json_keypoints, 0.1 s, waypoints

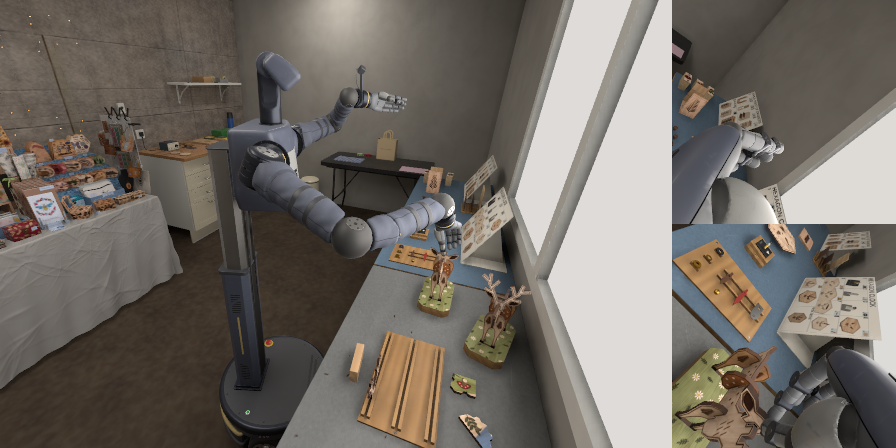R 641 -147 242, 26 -9 -96, 33 94 0, 12, tips 21 39 125, 21 53 124, 4 81 125, -12 81 122, -27 82 109. L 514 291 669, 96 -25 -14, -25 -97 0, 96, tips 15 12 123, 21 -106 124, 4 -106 125, -13 -107 122, -28 -104 102. Base. Camera 300 -1036 744, -2 90 -43, 100 4 3
{"right": {"points": [609.3, -135.9, 357.6, 635.5, -162.0, 242.2, 646.1, -131.4, 242.3], "thumb": [21.3, 39.4, 124.8], "index": [21.1, 53.0, 124.3], "middle": [4.0, 80.6, 125.3], "ring": [-12.2, 80.9, 121.9], "little": [-27.2, 82.4, 109.4]}, "left": {"points": [398.8, 321.1, 685.7, 499.4, 235.3, 669.2, 528.3, 347.6, 668.8], "thumb": [15.0, 12.0, 123.1], "index": [21.1, -105.7, 124.2], "middle": [4.0, -106.2, 125.3], "ring": [-12.5, -106.9, 121.6], "little": [-28.1, -104.4, 102.2]}, "base": [0.0, 0.0, 0.000]}

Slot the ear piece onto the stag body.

{"right": {"points": [609.5, -135.9, 347.2, 635.7, -161.4, 231.9, 645.9, -132.2, 231.9], "thumb": [21.4, 39.9, 124.5], "index": [20.0, 49.3, 123.3], "middle": [4.0, 80.6, 125.2], "ring": [-12.4, 80.3, 121.9], "little": [-26.9, 82.0, 109.4]}, "left": {"points": [398.9, 321.1, 686.5, 499.5, 235.2, 670.0, 528.4, 347.6, 669.6]}, "base": [0.0, 0.0, 0.001]}
